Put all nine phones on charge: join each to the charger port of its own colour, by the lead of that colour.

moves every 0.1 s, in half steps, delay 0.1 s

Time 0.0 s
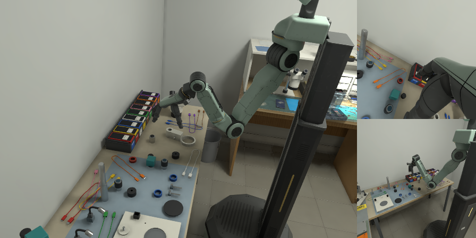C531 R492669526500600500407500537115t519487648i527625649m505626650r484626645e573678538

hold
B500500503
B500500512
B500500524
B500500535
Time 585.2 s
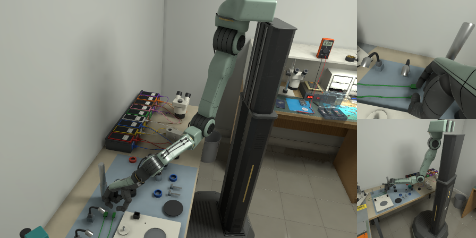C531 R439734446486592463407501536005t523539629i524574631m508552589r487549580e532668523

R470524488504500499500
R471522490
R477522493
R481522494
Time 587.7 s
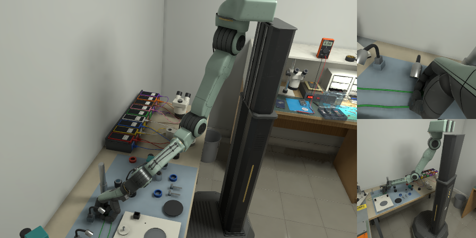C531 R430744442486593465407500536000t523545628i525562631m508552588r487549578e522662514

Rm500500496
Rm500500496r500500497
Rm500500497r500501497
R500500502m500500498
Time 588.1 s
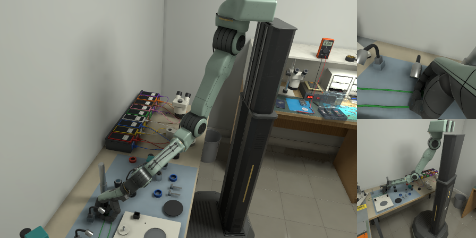C531 R430744442486592464407500536000t523545628i525562631m508552583r487549574e522662514

R505488505
R513474509
R534466515500506500500
R554466525500514500500
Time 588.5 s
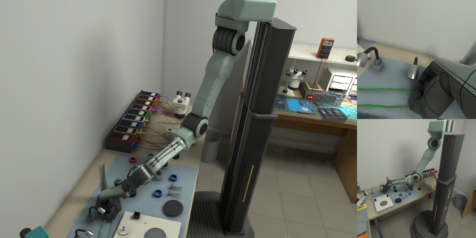C531 R433740444486593465408500538000t522545628i525562631m508552582r487550573e527665518

R561468541500518500500
R558470557500520500500
R551472572500522500500
R543474580500522498500
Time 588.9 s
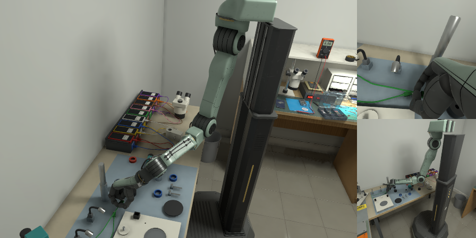C531 R446733456480592467414500552000t522545628i525562631m508552582r487550573e539671529

R534480586502522498500
R524486591502524500500
R516492593500526500500
R507498595500526500500
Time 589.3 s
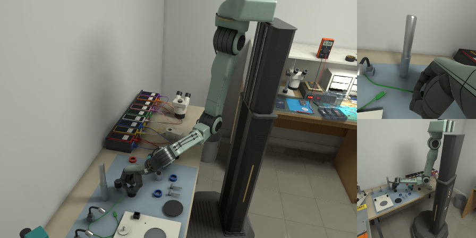C531 R451729473476593471423500564000t522545628i525562631m508552582r487550573e545673538

R504504593502526500500
R504510589502524500500
R507518577500522500500
R511528566500520498500
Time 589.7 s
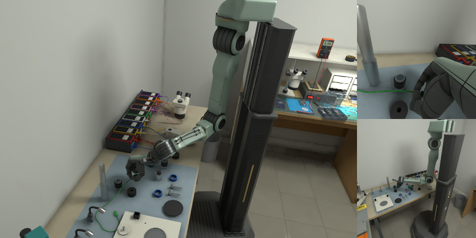C531 R452731495471592476438501578000t522545628i525562631m508552582r487550573e553674548

R513532556502518500500
R512534549502516500500
R510536539502512500500
R507536528502510500500
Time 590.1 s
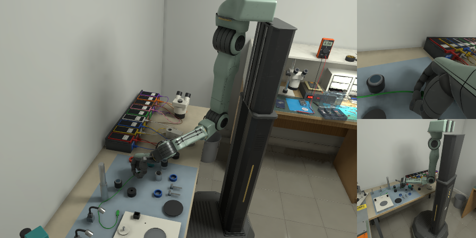C531 R455739506468593480447500585000t522545628i525562631m508552582r487550573e556674551

R503532515500506500500
R501526504
R500514500
R500504500
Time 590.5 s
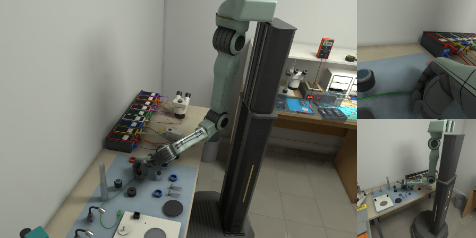C531 R455744509468593481450500586000t522545628i525562631m508552582r487550573e556674550

hold
hold
hold
hold
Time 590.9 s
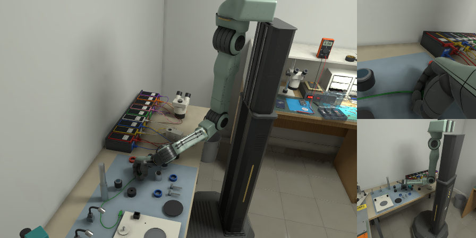C531 R455744509468593481450500586000t522545628i525562631m508552582r487550573e556674550

hold
hold
hold
hold
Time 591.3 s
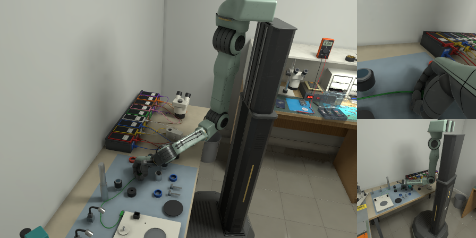C531 R455744509468593481450500586000t522545628i525562631m508552582r487550573e556674550

hold
hold
hold
hold
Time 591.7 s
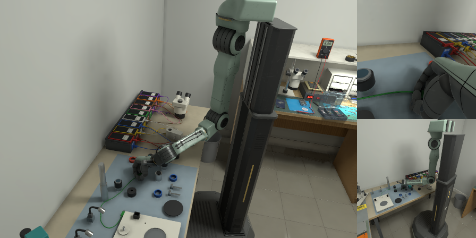C531 R455744509468593481450500586000t522545628i525562631m508552582r487550573e556674550

hold
hold
hold
hold
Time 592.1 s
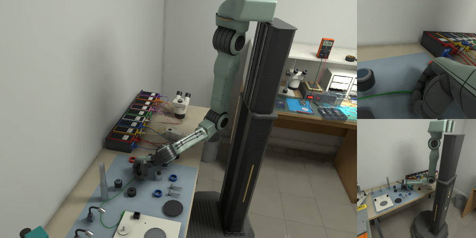C531 R455744509468593481450500586000t522545628i525562631m508552582r487550573e556674550

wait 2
Rt500502499i500498498m500500501r500500501
Rt500498500i499505500m500500503r500499503
Rt500495500i499511500m500498505r500499506
Rt500494501i499512501m499499505r500499506
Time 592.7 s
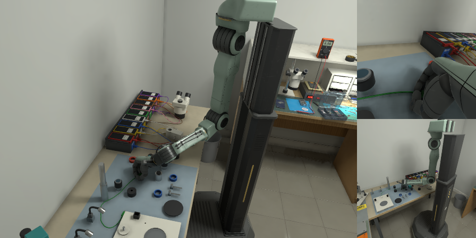C531 R455744509468593481450500586000t522544628i525564630m509552584r487549575e556674550

Rt500494501i499507500m499500503
Rt499495501m500501502
Rm500501502
hold
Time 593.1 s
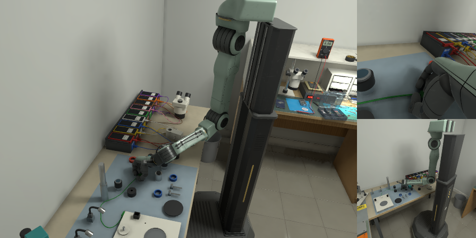C531 R455744509468593481450500586005t522539628i524574630m508552588r487548580e556674551

Rt500498501
hold
R500488500
R500470498
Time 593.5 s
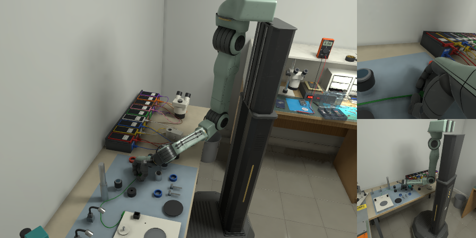C531 R455743509468593481450500586007t522537629i524574630m508552590r487548580e556674551

R498464500500486500500t500501500
R498470502502466500500
R499482504502454500500
R498494502500448500500t500501500
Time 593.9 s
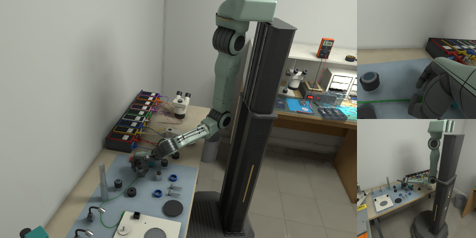C531 R455737508473593475432500573006t522538629i524574630m508552590r487548580e562674555

R496500501500448500500
R498500502500452500500
R498498500500458500500
R498500500500460500500
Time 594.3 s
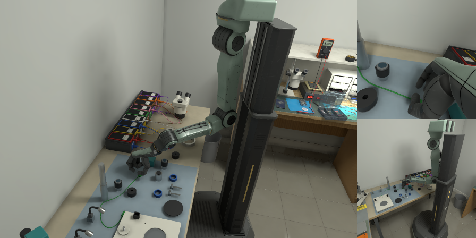C531 R455737508485593468410500544005t522538629i524574630m508552590r487548580e568673557

R498500502500462500500
R498500502500464500500
R496500499500462500500
R496500499500462500500
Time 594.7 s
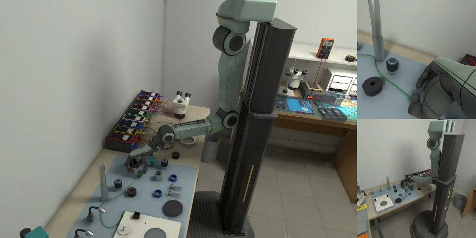C531 R455737508495593465401501516005t522538629i524574630m508552590r487548580e569673554

R496498499500462502500
R496498499500462500500
R498500500502460500500
R498500500502458500500
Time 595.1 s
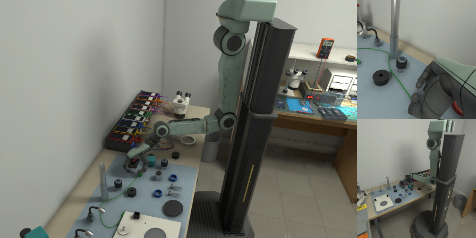C531 R455737508505594465401500487005t522538629i524574630m508552590r487548580e565674552

R496500497500452500500
R496500497500446500500
R495498497500440500500
R495498497502434500500
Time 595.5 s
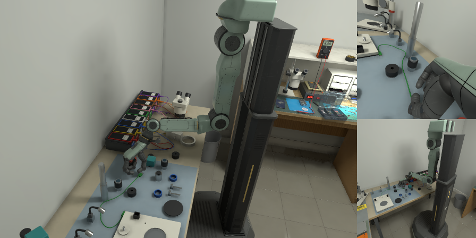C531 R455737507518594470414500449005t522538629i524574630m508552590r487548580e553674549

R495500497502432500500
R497500495502430500500
R497498495500430500500
R497498493500430500500
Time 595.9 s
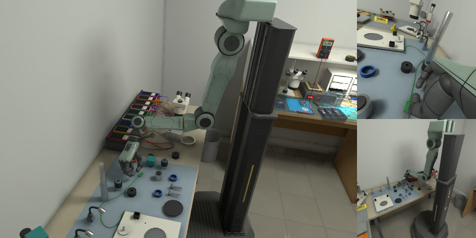C531 R454736507529594483452499413005t522538629i524574630m508552590r487548580e533672549

R497500493502428500500
R499500494502428500500
R499500494502430500500
R499500494502430500500
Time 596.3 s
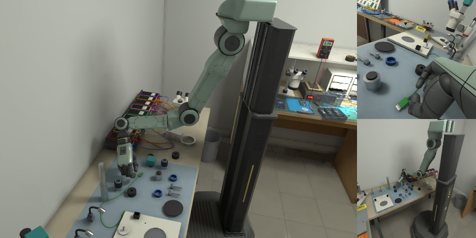C531 R454737506532595500504499400005t522538629i524574630m508552590r487548580e513665545

R502498492500430500500
R501498494500430500500
R501498494502432502500
R501498494502436502500
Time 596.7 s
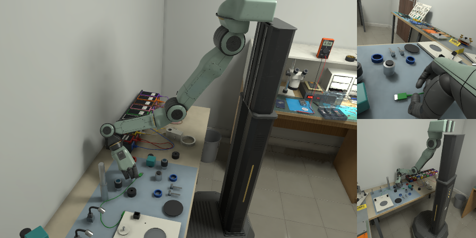C531 R454736506526595516554499416005t522538629i524574630m508552590r487548580e497656537

R503500496500450500500
R500498498500466500500
R500498498502482500500
R500500500
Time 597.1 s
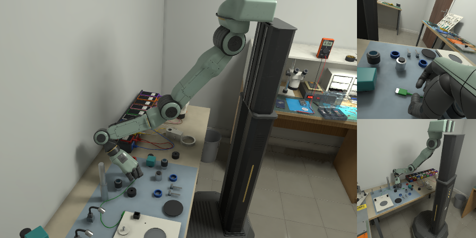C531 R454736505521595523575500434005t522538629i524574630m508552590r487548580e492651531

hold
R500500500500500500500
hold
R504504501500496500500
R507508504500490500500
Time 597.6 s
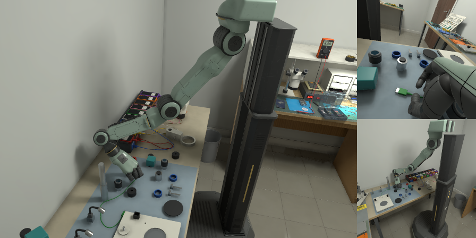C531 R454736505520595524576500435005t522538629i524574630m508552590r487548580e492651531

R513514505500484500500
R515518505500480500500
R513522505500484500500
R507522504500490500500
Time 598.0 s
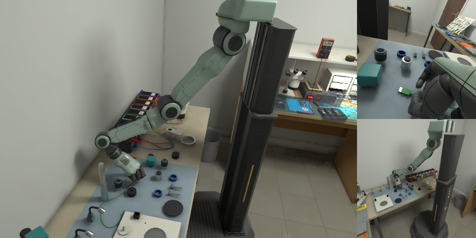C531 R457740506517595526583500445005t522538629i524574630m508552590r487548580e492650529

R502522500500494502500
R500520500
R502514500
hold
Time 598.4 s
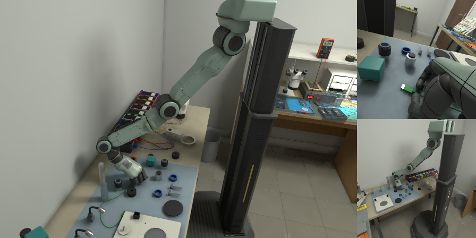C531 R457744507516595526586500448005t523539629i524574630m508552590r487548580e489648527

hold
Rt499501500i500498500
Rt499504500i500495500
hold
Ri501495500
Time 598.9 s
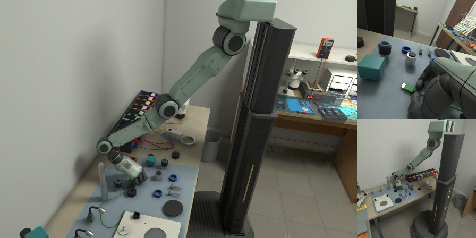C531 R457745507516595526585500448002t523541628i524571631m508552590r487548580e489648527

Rt500503500i501495500
Ri501495500
Rt500503500i500495500
Rt500503501
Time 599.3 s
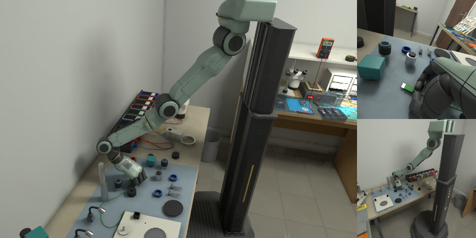C531 R457745507516595526585500448000t523544628i525565631m508552590r487548580e489648527

Rt500503501
Rt500499500i500499499
Rt500503499i501496498m500500498r500500498
Ri501495498m500500496r500500496
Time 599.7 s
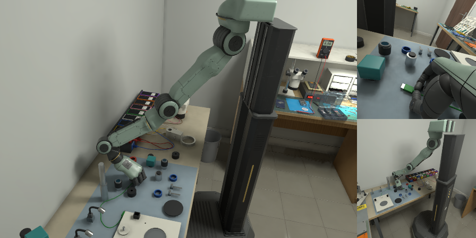C531 R457744507516595526585500448000t523545628i525564631m508552590r487548580e489648527

Rt500503499
Rm500500496r500500496
Rt500504498i501495497m500500496r500500497
Rt500505498m500500496r500500497
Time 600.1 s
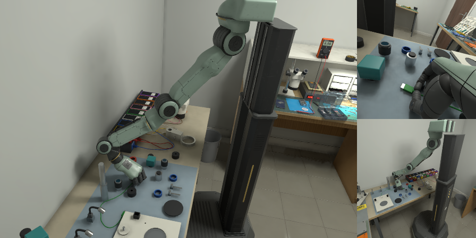C531 R457744507516595526585500448000t523545628i525563631m508552585r487548575e489648527

Rt500506498m500500496r500500497
R500498500500502498500i501494497m500500496r500501497
R500482500500510498500t500507497i501493496m500500496r500501497
R500466500500516500500t501506497i501494497m500501497r500501497
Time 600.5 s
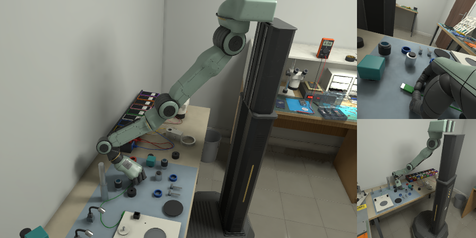C531 R457744507517595526585500447000t522545629i525563631m508552579r487549571e490649528

R505458497498522502500m500501498r500501498
R506454493498528502500t501507497m500501498r500501498
R508450491500534500500t501508496i502492495r499502499
R511442488501544496500
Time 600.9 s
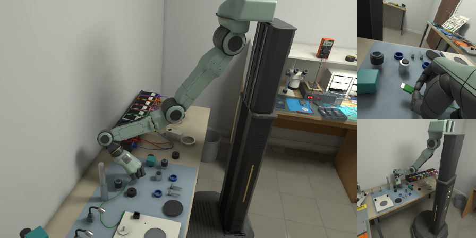C531 R458734505520596522573500432000t522545629i525563631m508554576r487550568e501658534

R514436482502556492500r500501499
R517436479502564488500
R521442478503568484500
R521444478504568480500
